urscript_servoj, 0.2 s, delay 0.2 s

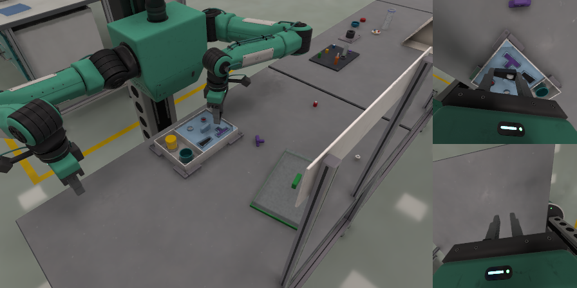R joints 145 84 -122 102 -80 111 -73, 449 -559 184, 0 0 -100, -100 -2 0, 23. L joints 96 12 -82 110 99 -96 -49, 428 -54 96, 0 0 -100, 53 -85 0, 48. Torso joints 459. Base. Camera 1002 -592 749, -52 47 -71, 69 72 -3
servoj([2.5290, 1.4685, -2.1334, 1.7818, -1.3991, 1.9344, -1.2698]) # right
rq_move(201) # right
servoj([1.6745, 0.2083, -1.4381, 1.9214, 1.7206, -1.6806, -0.8583]) # left
rq_move(144) # left
set_torso([0.459])
set_base([0.000, 0.000, 0.0000])

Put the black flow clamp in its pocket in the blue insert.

servoj([2.5278, 1.4699, -2.1344, 1.7845, -1.3998, 1.9320, -1.2683]) # right
servoj([1.6552, 0.0401, -1.4541, 1.7351, 1.6716, -1.6686, -1.3362]) # left
rq_move(149) # left
set_torso([0.460])
set_base([0.000, 0.000, 0.0001])
